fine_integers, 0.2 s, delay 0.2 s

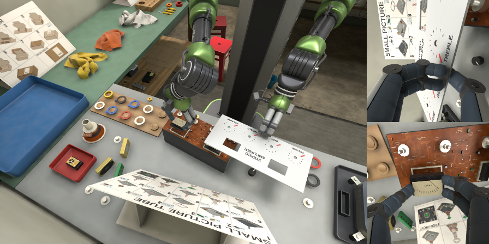R 537 -57 158, 2 2 -100, -1 100 2, 41, tips 0 -29 145, 12 29 146, -12 29 146. L 474 209 185, 92 0 -40, -40 0 -92, 0, tips 0 21 147, 12 14 118, -12 15 118. Base. Camera 852 185 703, -48 -34 -81, -54 84 -4
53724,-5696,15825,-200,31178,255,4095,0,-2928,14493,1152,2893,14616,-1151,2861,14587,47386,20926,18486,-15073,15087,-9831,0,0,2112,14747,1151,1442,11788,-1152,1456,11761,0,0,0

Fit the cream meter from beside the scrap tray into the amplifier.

53788,-5767,12969,-202,31097,302,2638,0,-1693,14161,1152,1959,14433,-1152,1675,14306,47383,20903,18546,-15045,15064,-9850,0,0,479,14191,1151,1835,11530,-1152,1739,11623,15,-17,0
